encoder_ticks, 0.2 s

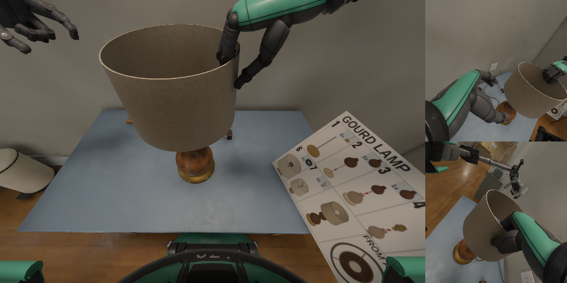R joints 103 58 -66 123 119 -62 -12, 374 -37 417, 3 24 -97, 17 96 24, 0, tips 14 39 124, 19 54 125, 3 50 125, -13 50 122, -27 58 109. L joints 98 78 -69 82 144 -83 5, 469 321 451, -35 -74 -57, -91 42 0, 75, tips 15 -2 124, 24 -91 125, 7 -92 125, -10 -40 66, -21 -39 60. Torso joints 228. Base. Head 0 45. Camera 142 0 550, 60 0 -80, 0 -100 0
3215,2712,1298,3443,3399,1344,1907,0,14,39,124,19,54,125,3,50,125,-13,50,122,-27,58,109,3165,2940,1264,2977,3687,1106,2104,75,15,-2,124,24,-91,125,7,-92,125,-10,-40,66,-21,-39,60,228,0,0,2048,2049,2559

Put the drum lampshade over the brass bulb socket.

3209,2718,1298,3450,3395,1352,1905,0,14,76,103,20,31,114,5,38,118,-12,46,120,-27,58,109,3165,2941,1264,2977,3687,1106,2104,75,15,-2,124,24,-92,125,7,-92,125,-10,-40,66,-21,-39,60,228,0,0,2048,2049,2559
